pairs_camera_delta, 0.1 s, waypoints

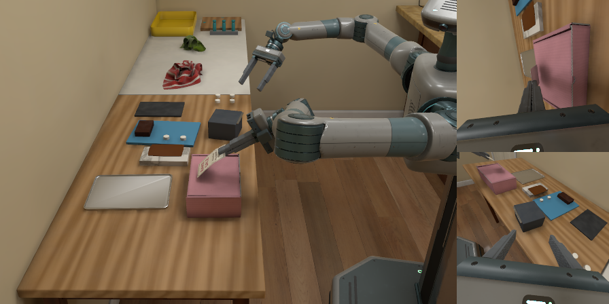R 91 -275 1923, -52 84 -12, -71 -35 61, 90. L -16 0 1442, -86 44 24, 50 74 44, 0. Base. Camera 1708, -1 -86 -51

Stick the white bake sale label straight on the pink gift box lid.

R: position x=+0 y=+0 z=+1 rotation rx=-0.1 ry=-0.3 rz=-0.3 | L: position x=+14 y=+35 z=+21 rotation rx=-0.1 ry=+0.6 rz=+0.3 grip=-1 | base forward=+0 left=+1 turn_left=+0.0
